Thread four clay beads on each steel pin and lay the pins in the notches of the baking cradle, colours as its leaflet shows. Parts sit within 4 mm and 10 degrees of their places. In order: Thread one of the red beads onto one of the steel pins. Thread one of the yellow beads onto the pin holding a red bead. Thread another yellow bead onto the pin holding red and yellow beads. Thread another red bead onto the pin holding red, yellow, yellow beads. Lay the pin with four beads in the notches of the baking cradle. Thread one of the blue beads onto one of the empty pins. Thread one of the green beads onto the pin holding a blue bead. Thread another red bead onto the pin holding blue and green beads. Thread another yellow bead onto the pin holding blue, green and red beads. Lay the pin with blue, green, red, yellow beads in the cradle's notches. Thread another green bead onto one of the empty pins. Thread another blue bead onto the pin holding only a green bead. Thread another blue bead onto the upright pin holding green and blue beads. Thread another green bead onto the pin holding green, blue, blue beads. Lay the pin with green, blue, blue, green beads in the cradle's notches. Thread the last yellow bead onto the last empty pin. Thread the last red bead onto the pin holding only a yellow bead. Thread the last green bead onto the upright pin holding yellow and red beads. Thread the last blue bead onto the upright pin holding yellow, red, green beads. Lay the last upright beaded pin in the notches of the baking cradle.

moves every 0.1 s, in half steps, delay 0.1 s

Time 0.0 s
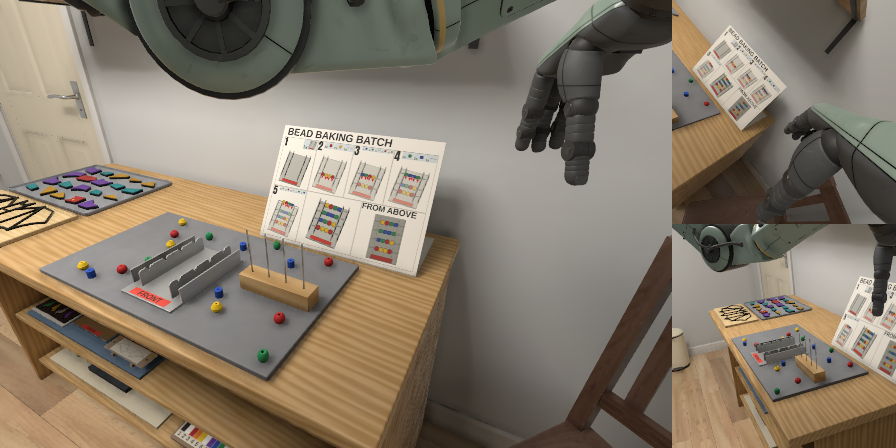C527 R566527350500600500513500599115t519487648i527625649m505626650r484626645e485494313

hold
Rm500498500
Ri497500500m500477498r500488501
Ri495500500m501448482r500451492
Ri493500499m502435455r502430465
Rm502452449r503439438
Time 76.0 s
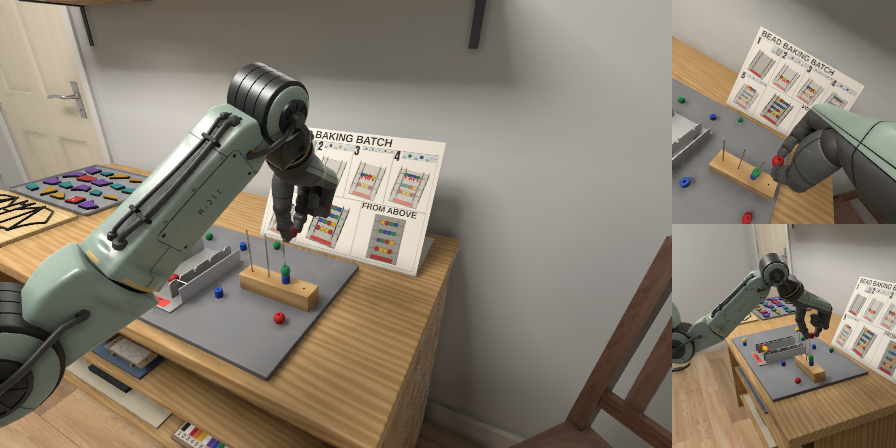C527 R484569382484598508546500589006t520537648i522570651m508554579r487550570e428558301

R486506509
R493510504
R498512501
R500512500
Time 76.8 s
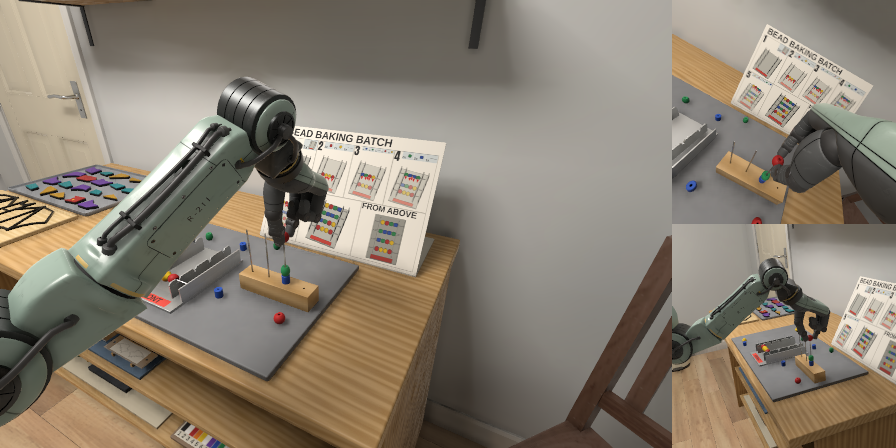C527 R481573385484598508546500589006t520537648i522570651m508554579r487550570e425559300

hold
R500526500t500502500i500497499
R500552500t500501500i500499500
R500558500t500499500i500501500
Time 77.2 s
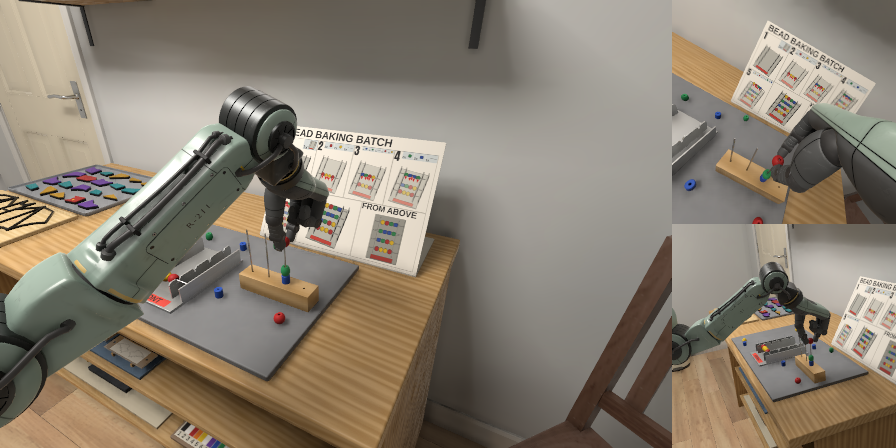C527 R481577385484598508545500589007t520536649i521570651m508554579r487550570e424560300

R500548500
R499530498t500499500i500501500
Rt500499500i500502500
Rt500495500i499506500m500500501r500500501
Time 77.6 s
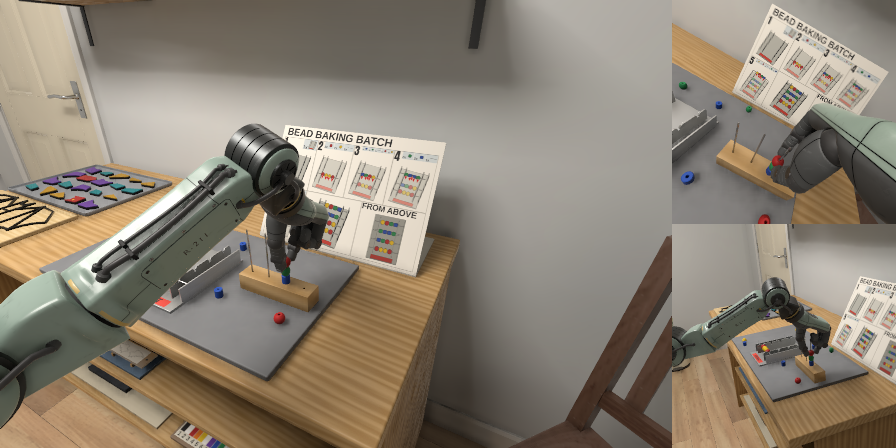C527 R481586385484598508545500589009t519535649i521572651m508554579r487550570e421561297

Rt500492500i498511499m500500502r500499505
Rm500497505r500499506
Rt500497500i499505499m500498506r500499506
R500496500t500501500m500500504r500499505
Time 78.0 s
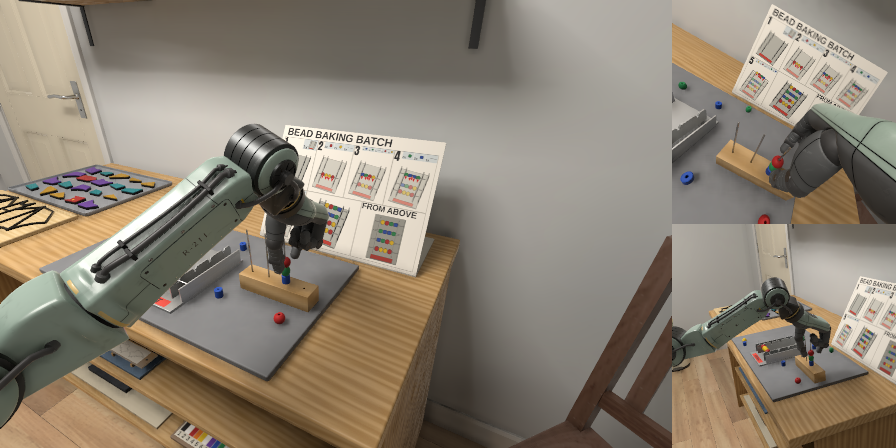C527 R481586385484598508546500589020t519528649i520582650m508552582r487549575e421561297

R498476501t500499500i500501500m500500503
R495452504t501500500m500500503
R480434511t500501500m499500503r500500501
R461426522t500501500m499500503
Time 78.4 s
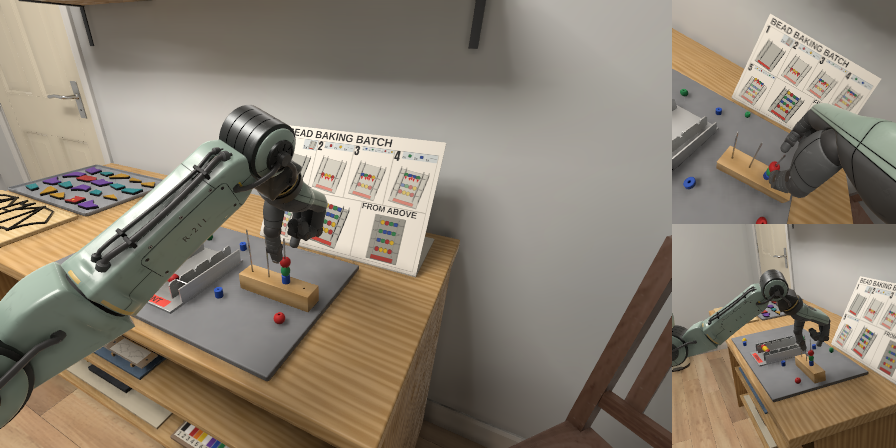C527 R480578385485598508546500589021t520528649i520583650m508551587r487548579e422560298

R439442537m500501502
R422466549m500501502
R415488556
R417502560
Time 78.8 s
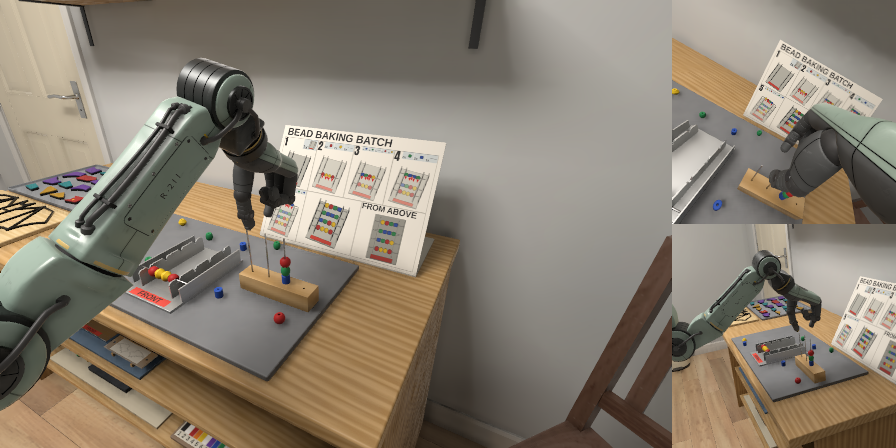C527 R465567394485599508546500589020t520529649i520584650m508552589r487548579e421559303

R417512561
R418518563
R420524565
R424528563
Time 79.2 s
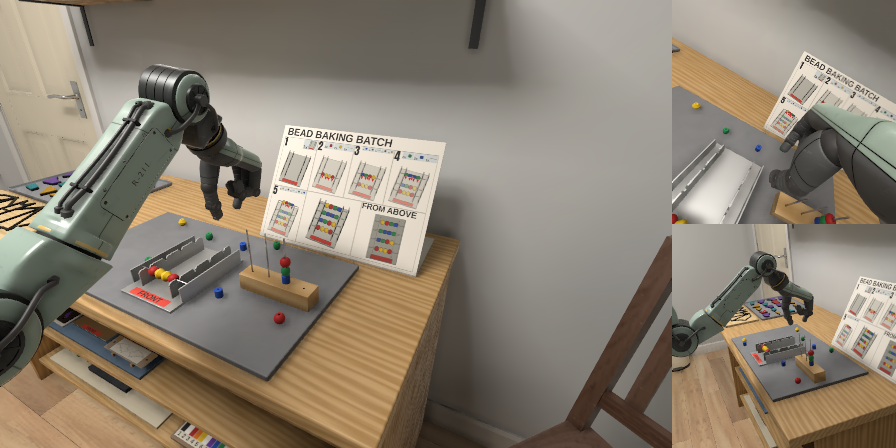C527 R447571408485599507546501589020t520529649i520584650m508553589r487548579e415559308

R427530565
R428530568
R431532570
R432536569
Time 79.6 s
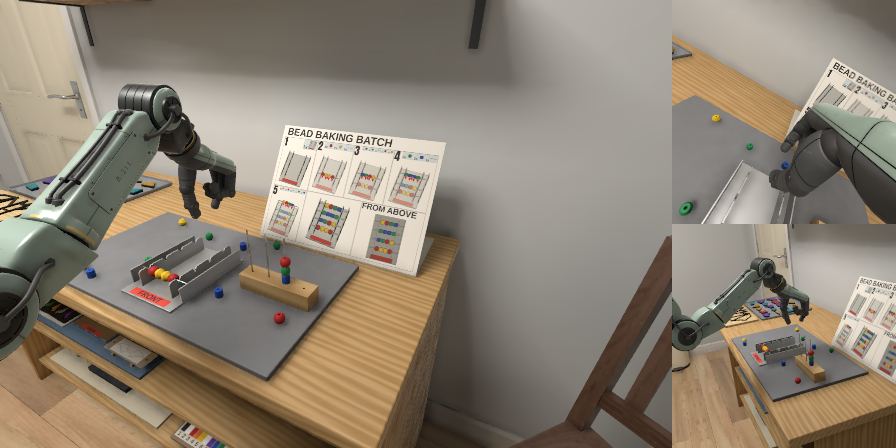C527 R430577423485599507545501589020t520529649i520584650m508553589r487548579e410558314

R433536571
R436538572
R438538573
R439540575
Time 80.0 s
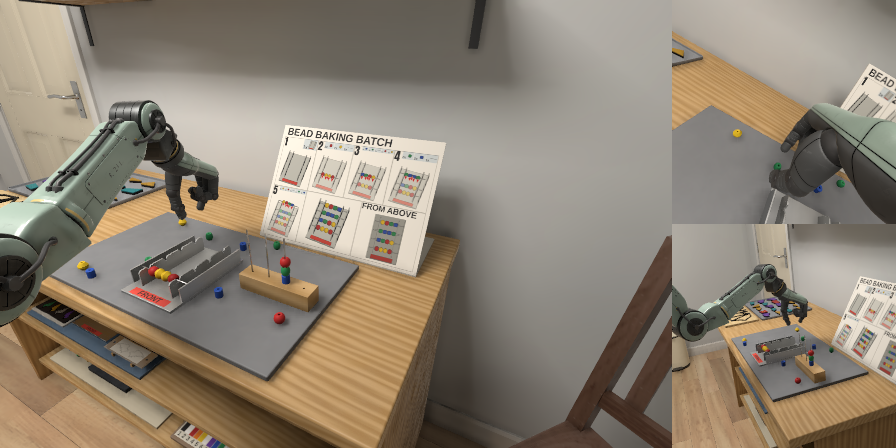C527 R415586439484599507545501589020t520529649i520584650m508553589r487548579e405554323

R443540576
R447540575
R458536563
R471530546
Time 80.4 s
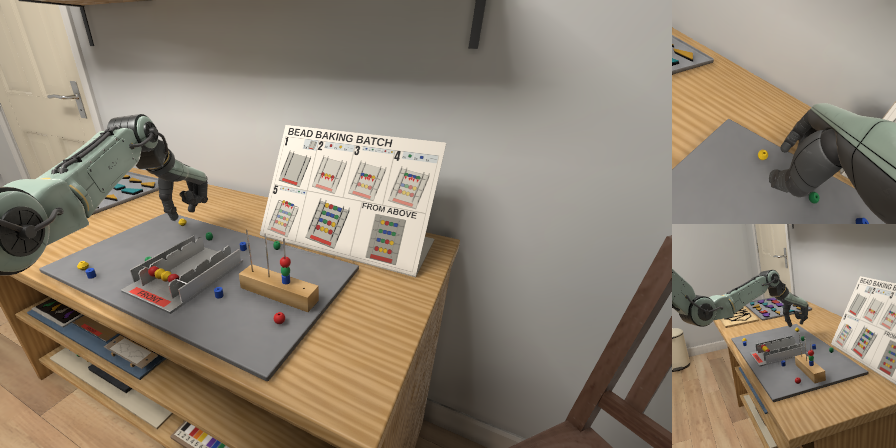C527 R402595456485599507545501589020t520529649i520584650m508553589r487548579e401547336

R485516524
R498504507
hold
hold
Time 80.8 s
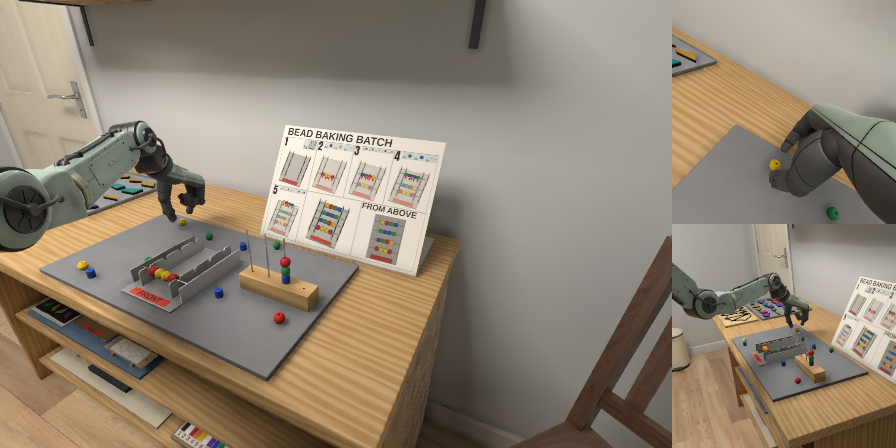C527 R399598460485599507545500589020t520529649i520584650m508553589r487548579e399543341

hold
hold
R501520502t500503500i500496500
R501536502t500505500i500495500
R500528500i500495500
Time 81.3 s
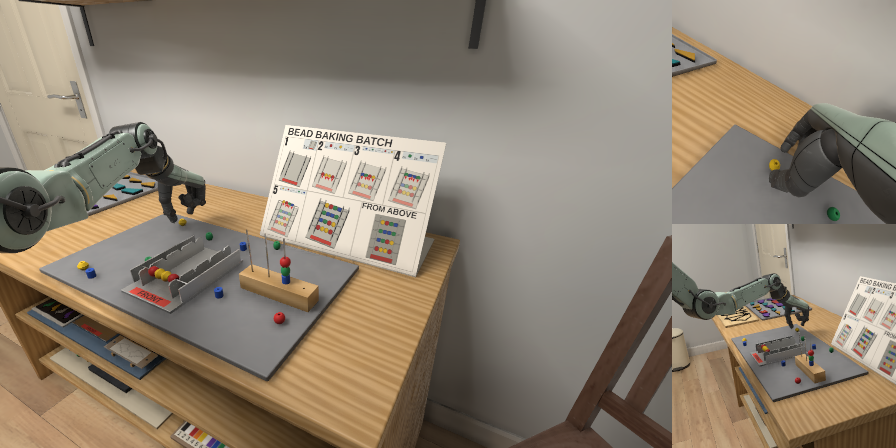C527 R399600461485598508545500589020t520529649i520583650m508553589r487548579e399543341

R500512500t500504500i501495500
Rt500504500i501495500
R499502498i501495500
Rt500504500i500495500
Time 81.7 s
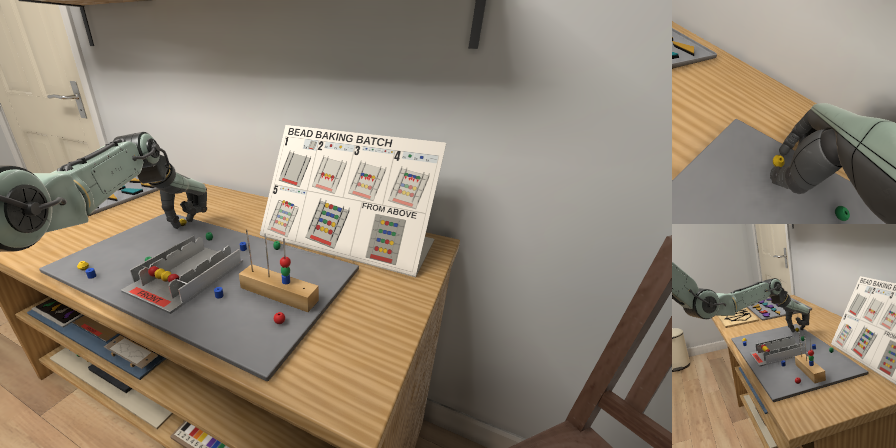C527 R399604461484598508545500589011t520535649i521577650m508553589r487548579e399542341

Rt500504500i500495500
Ri500495500
Rt500503499i500497499
Rt500506498i501494498m500500497r500500497
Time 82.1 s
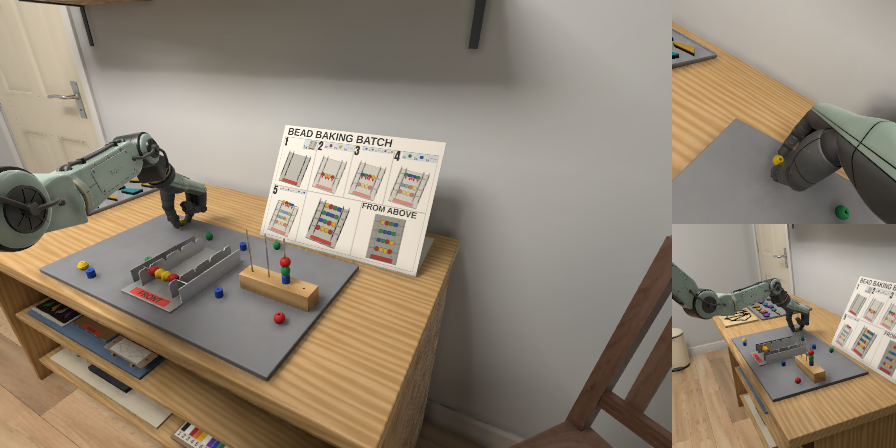C527 R399604460484598508546500589007t520537649i521573651m508553590r487548579e399542341

Ri501495498m500500496r500500496
Rt500508498i501494498
R500498500m500500496r500500497
R504490499m500500496r500500497
